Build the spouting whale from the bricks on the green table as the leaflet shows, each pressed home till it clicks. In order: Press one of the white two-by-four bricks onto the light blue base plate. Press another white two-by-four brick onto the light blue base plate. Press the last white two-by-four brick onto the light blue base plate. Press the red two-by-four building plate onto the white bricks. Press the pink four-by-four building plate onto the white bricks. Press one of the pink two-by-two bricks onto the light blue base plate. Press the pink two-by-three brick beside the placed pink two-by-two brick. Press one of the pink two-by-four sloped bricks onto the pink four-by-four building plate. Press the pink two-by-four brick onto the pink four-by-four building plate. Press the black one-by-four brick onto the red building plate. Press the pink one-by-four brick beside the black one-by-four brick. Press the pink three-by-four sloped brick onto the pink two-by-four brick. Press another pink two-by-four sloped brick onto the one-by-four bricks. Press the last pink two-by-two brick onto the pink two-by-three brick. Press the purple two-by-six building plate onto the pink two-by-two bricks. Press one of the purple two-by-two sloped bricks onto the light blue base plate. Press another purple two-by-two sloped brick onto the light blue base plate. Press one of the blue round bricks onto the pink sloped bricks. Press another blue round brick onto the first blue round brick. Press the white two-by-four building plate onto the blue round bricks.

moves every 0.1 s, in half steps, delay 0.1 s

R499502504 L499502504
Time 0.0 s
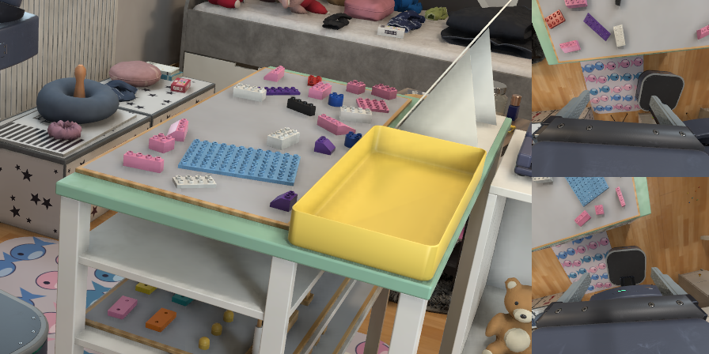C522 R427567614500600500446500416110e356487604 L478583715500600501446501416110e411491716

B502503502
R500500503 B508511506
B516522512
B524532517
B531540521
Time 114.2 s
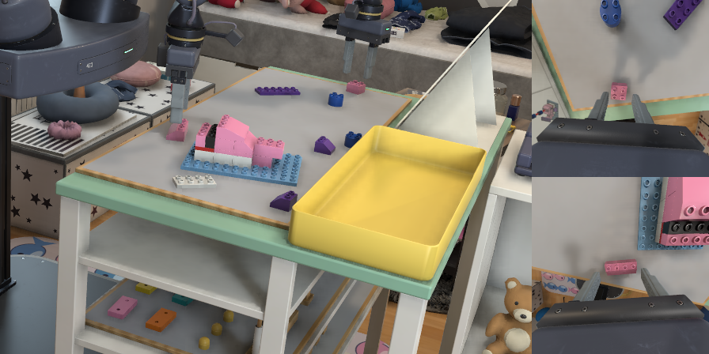C522 R475632629500600500496500400074e448501628 L566632736500600500418500557042e502537760

R500512503
R499522502
R499530502497498500500
R500532503
R500526503500500500500
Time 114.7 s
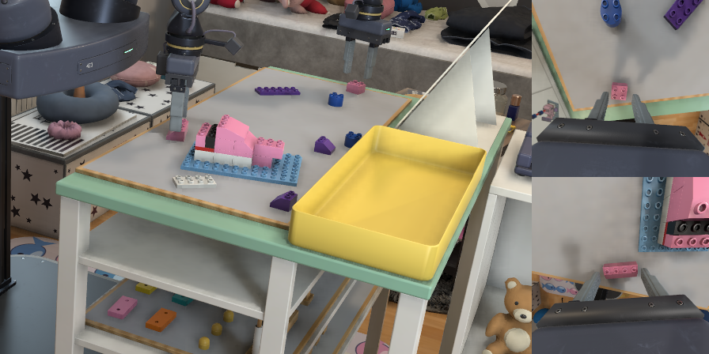C522 R476636629500600499497499400074e451503629 L567632735500600500418500557042e502537760

R500518503500500500460
R499510502500500500460
R499504502500500500460
hold
R500500503500500500460
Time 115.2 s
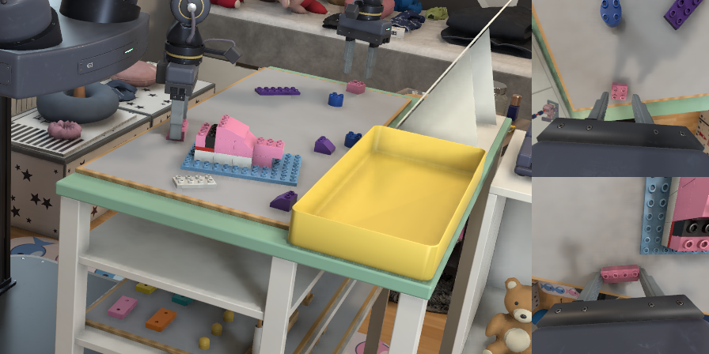C522 R476640629500600500497500400063e454506630 L567632735500600500418500557042e502537760

R499500504500500500490
R500498503500500500490
R500490503500500500490
R503474500
R505448489
R512426477500502500500
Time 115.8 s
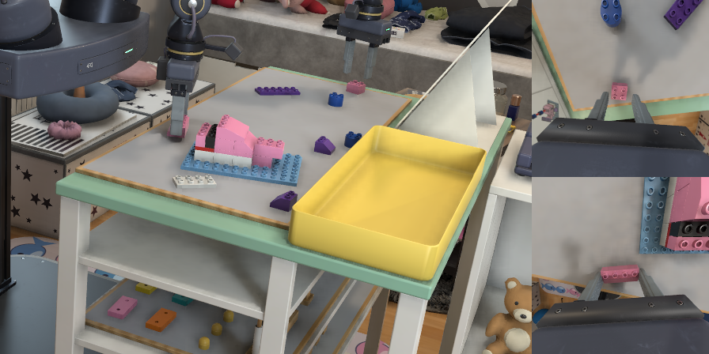C522 R476637628500600500497500400063e452504629 L567632735500600500418500557042e502537760

R523424458500504500500
R534438440500506500500
R543462427499508502500
R545482421499508502500
R539496429498506499500
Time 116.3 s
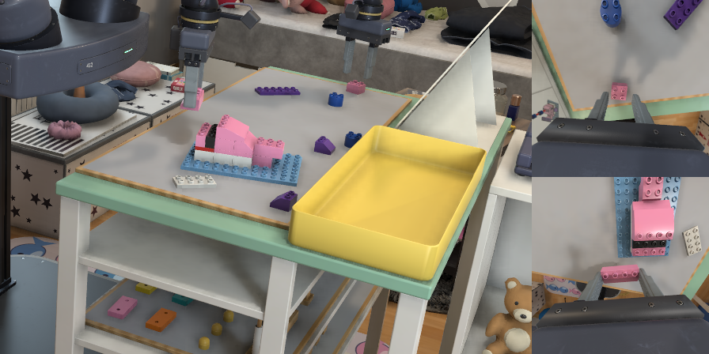C522 R483621616500600500493500400063e441497619 L567632735500600500418500557042e503537760

R530500445498506499500
R518500469
R511500485
R505502496
hold
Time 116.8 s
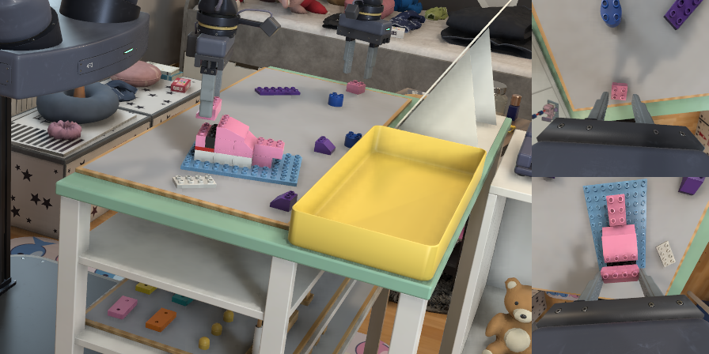C522 R490620603500600500489500401063e443499612 L567632735500600500418500557042e502537760

hold
hold
R499520502
R499538502500498500500
R500536503
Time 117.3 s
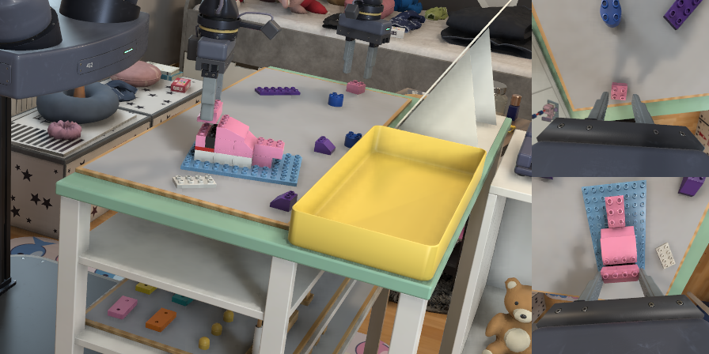C522 R490622603500600500489500401063e444500612 L566632736500600500418500557042e502537760

R503518502
R504506501
hold
R502502504
R500504507
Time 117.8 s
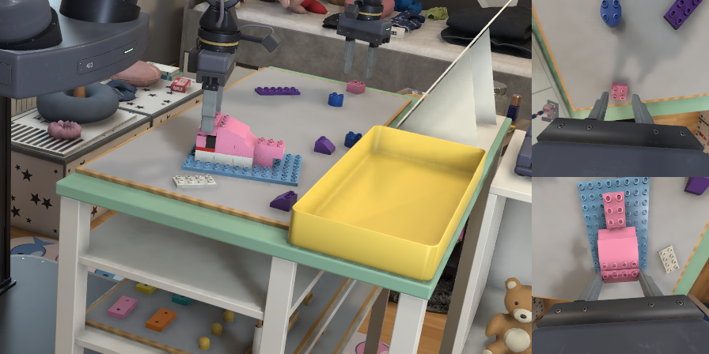C522 R490626602500600500490500401063e447503612 L567632735500600500418500557042e502537760

R497512508
R495520504
R495528504
R495532504502500501500
R494528505
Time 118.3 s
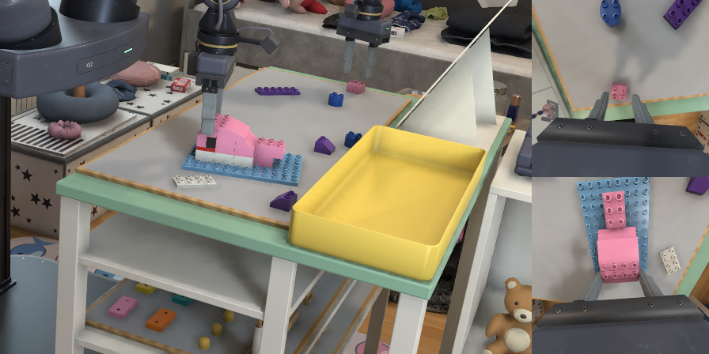C522 R491627603501600500490500401063e448504612 L566632736500600500418500557042e503537760

R495526504
R495514504
R495502504
R495500504
hold
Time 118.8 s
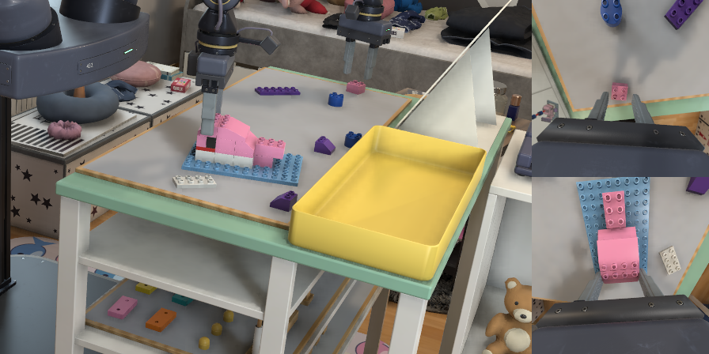C522 R491627603501600500490500401063e447504612 L567632735500600500418500557042e503538760

R498500503
hold
L500504503
L502514501
L503526500
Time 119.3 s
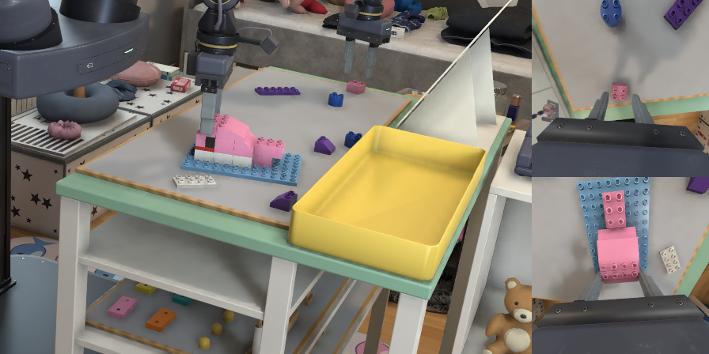C522 R490627603501600500490500401063e447503612 L567632736500600500418500557042e502537760

L504534498
L504534501
L502528501
R499500504500500500514 L500518503500500500460
R499500504500500500507 L500510503500500500460
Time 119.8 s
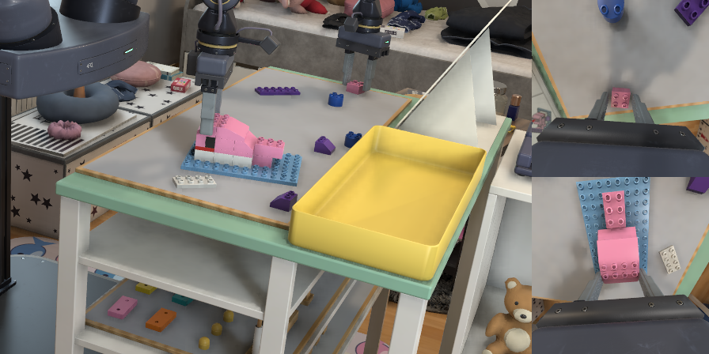C522 R490627603501600500490500401063e447503612 L567639735500600500418500557042e504542759

L500504503499500502460
L500502503
L500502503500500500463
hold
R499500502 L500500503
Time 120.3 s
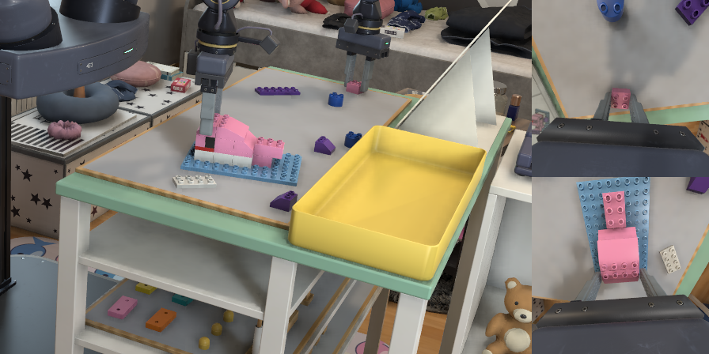C522 R490627603501600500490500401070e447503612 L567639735500600500418500557030e505542759

R499488502 L500488500
R499474502 L498472493500496500500
R496466499500502500500 L490448473500488500500
R490470493500502500472 L481432451500478500500
R478482479500506500500 L472442420500466500500e488434459
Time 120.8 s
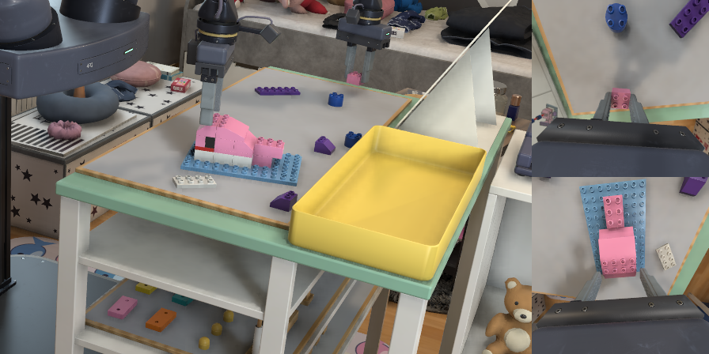C522 R490622602501600500489500401070e444501611 L566632731500600500415500552030e503538759

R465494462499510502500 L463466401499456502500
R451500445499512502500 L459488386499448502500
R439502428500516500500 L454496377499444502500
R428504418500518500500 L452500376500444500500
R425506413500520500500 L452502376500444500500
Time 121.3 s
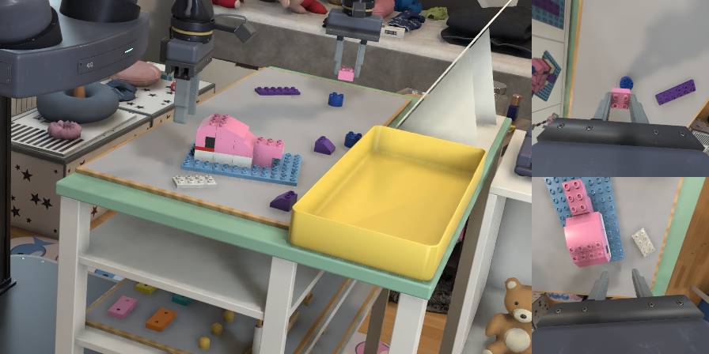C522 R478620588500600500479500402042e437498606 L556625703500600500401500512030e503526747

R425512416500520500500 L455502378498444499500
R428520418500520500500 L454502377498444499500
R437528430499516502500 L454502377499444502500
R450530443499514502500 L452502376499444502500e497500392
R465524462 L453502374500444500500e492504388
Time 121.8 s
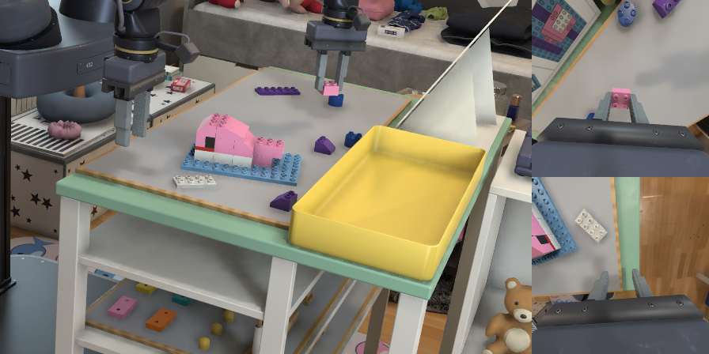C522 R461625567500600501463500407042e428498594 L544625671500600500407500463030e504522726

R478514479498506499500 L452502376500444500500
R490504493 L454500380498444499500
R497502500 L454500377497444500500
L455500378498444499500
L454502380500444500500
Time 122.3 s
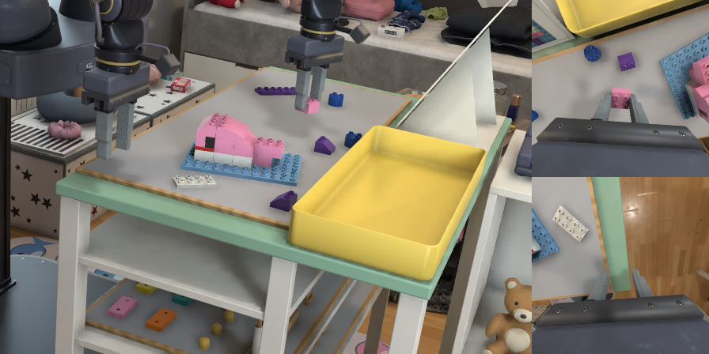C522 R457628562501600500460500408042e427500590 L532625638500600500436500423030e501523701

L452502376500444500500
L454502380500446500500
L456502394498452499500
L464504414498460499500
L475506440497470500500
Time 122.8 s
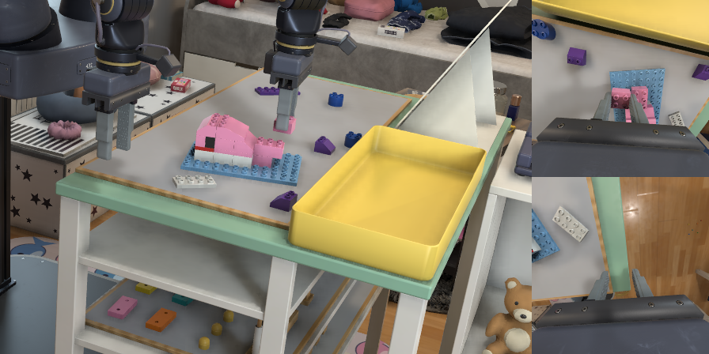C522 R457628562501600500460500408042e427500590 L521625607500600501478501402030e492531676

L484508464497482500500
L494504488498492499500
L496502499
hold
L499502504500500500500
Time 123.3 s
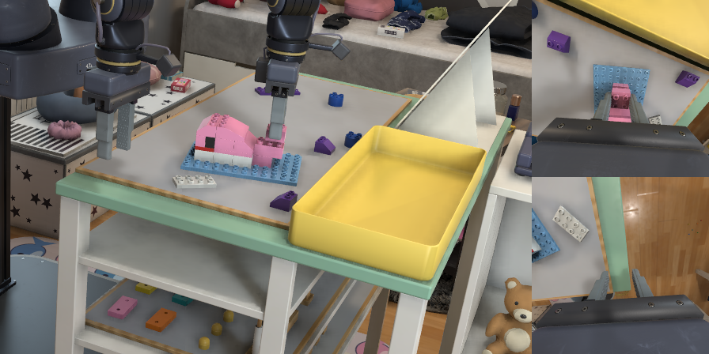C522 R457628562501600500460500408042e427500590 L518626600501600500490500401030e488536669

hold
hold
L499502504
L499506504
L498510506
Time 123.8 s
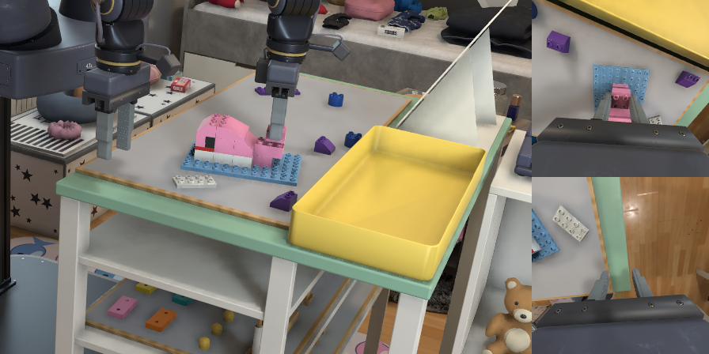C522 R457628562501600500460500408042e427500590 L518626600500600500490500401030e488536669

L498510506
L498506503
L499504502
L498504503
L494504508
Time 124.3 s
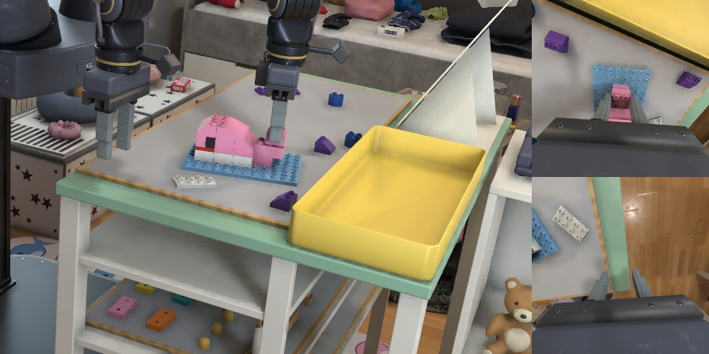C522 R457628562501600500460500408042e427500590 L518627599500600500490500401030e488537668

L499504509
L502504507
L501510506
L496518505
L494524505
